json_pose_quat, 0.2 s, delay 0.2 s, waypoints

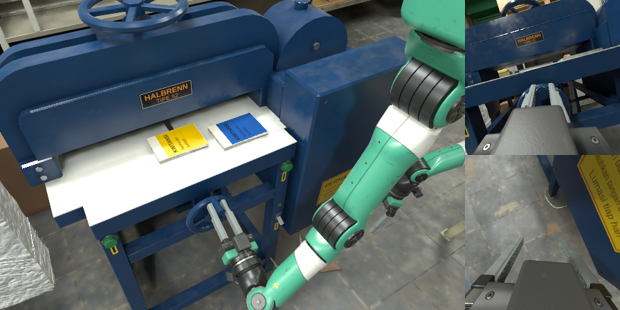R 98 -31 411, 16 27 -95, 82 -58 -3, 80. L 257 460 676, 96 -16 23, -12 -98 -17, 25. Base. Camera -209 749 1388, 58 -42 -70, -58 -81 0
{"right": {"position": [0.098, -0.031, 0.411], "rotation": [0.084, -0.878, -0.453, -0.133], "gripper": 0.080}, "left": {"position": [0.257, 0.460, 0.676], "rotation": [0.007, -0.612, 0.105, -0.784], "gripper": 0.025}, "base": [0.000, 0.000, 0.000]}

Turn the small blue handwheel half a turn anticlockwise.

{"right": {"position": [0.098, -0.030, 0.412]}, "left": {"position": [0.260, 0.485, 0.674], "rotation": [-0.117, -0.618, -0.058, -0.775], "gripper": 0.019}, "base": [0.000, 0.000, -0.001]}
